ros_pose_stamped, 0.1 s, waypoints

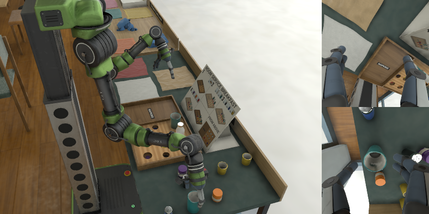R 385 -546 99, -1 0 -100, -10 100 0, 81, tips 0 -50 145, 12 49 147, -12 48 147. L 447 251 193, 0 0 -100, 50 -87 0, 126, tips 0 75 145, 12 -74 147, -12 -74 147. Base. Camera 101 -1199 1135, 17 76 -63, 97 -22 -1
right_pose: {position: {x: 0.3851, y: -0.5463, z: 0.0994}, orientation: {x: 0.050, y: -0.999, z: -0.001, w: 0.003}}
right_gripper: {position: 0.0814}
right_thumb: {thumb_x: 0.0000, thumb_y: -0.0500, thumb_z: 0.1453}
right_index: {index_x: 0.0115, index_y: 0.0486, index_z: 0.1467}
right_middle: {middle_x: -0.0115, middle_y: 0.0483, middle_z: 0.1465}
left_pose: {position: {x: 0.4469, y: 0.2513, z: 0.1926}, orientation: {x: -0.966, y: -0.258, z: 0.001, w: 0.000}}
left_gripper: {position: 0.1261}
left_thumb: {thumb_x: 0.0000, thumb_y: 0.0752, thumb_z: 0.1454}
left_index: {index_x: 0.0115, index_y: -0.0741, index_z: 0.1465}
left_middle: {middle_x: -0.0115, middle_y: -0.0741, middle_z: 0.1465}
base: {forward: 0.0000, left: 0.0000, turn_left: 0.000}

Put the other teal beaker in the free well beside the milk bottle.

right_pose: {position: {x: 0.3849, y: -0.5469, z: 0.0777}, orientation: {x: 0.049, y: -0.999, z: 0.002, w: 0.002}}
right_gripper: {position: 0.0808}
right_thumb: {thumb_x: 0.0000, thumb_y: -0.0503, thumb_z: 0.1453}
right_index: {index_x: 0.0115, index_y: 0.0483, index_z: 0.1467}
right_middle: {middle_x: -0.0115, middle_y: 0.0487, middle_z: 0.1465}
left_pose: {position: {x: 0.4470, y: 0.2523, z: 0.1923}, orientation: {x: -0.968, y: -0.252, z: 0.001, w: -0.003}}
base: {forward: 0.0002, left: 0.0000, turn_left: 0.000}
